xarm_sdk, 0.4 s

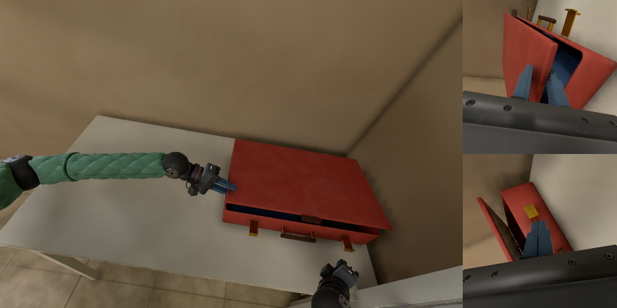R 642 -680 102, 75 -42 -51, -44 25 -86, 0. L 737 -266 158, 12 -92 -37, -20 35 -92, 24. Base. Camera 357 -304 799, 64 10 -76, 30 -95 12
right.set_servo_cartesian([641.5, -679.7, 101.5, -120.6, 0.0, -119.3])
right.set_gripper_position(0)
left.set_servo_cartesian([737.2, -265.6, 157.9, -112.1, -8.4, -169.3])
left.set_gripper_position(185)
base.move(0.0, 0.0, 0.0)

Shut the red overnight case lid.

right.set_servo_cartesian([641.7, -679.7, 101.4, -120.6, 0.0, -119.3])
right.set_gripper_position(37)
left.set_servo_cartesian([734.7, -265.6, 149.4, -116.7, -6.7, -169.4])
left.set_gripper_position(182)
